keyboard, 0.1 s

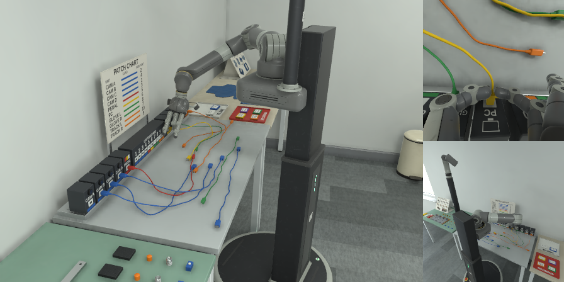R -179 768 1929, -17 98 -7, -19 -10 -98, 5, tips 0 -16 158, 30 112 167, 0 12 160, -30 114 166. Base. Camera 820, 0 40 92, 100 -1 0

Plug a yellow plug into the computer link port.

> d1 r2 z13 middle 0 0 1
